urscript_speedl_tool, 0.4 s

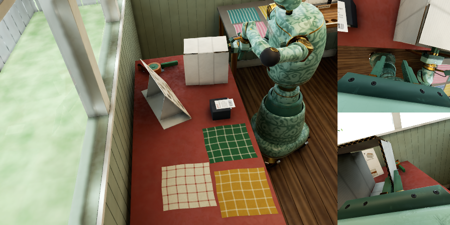R 235 1172 1824, -100 -1 6, 6 0 100, 3. L 323 1072 1565, -16 96 25, 7 -24 97, 45. Base. Camera 1353, -8 70 71, 99 11 0

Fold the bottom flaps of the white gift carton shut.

speedl(in_tool([0.000, 0.001, 0.043, 0.00, 0.00, 0.00]), a=5) # right
rq_move(254) # right
speedl(in_tool([0.043, -0.016, 0.124, 0.30, 0.46, -0.02]), a=5) # left
rq_move(144) # left
set_base([0.000, 0.000, 0.000])
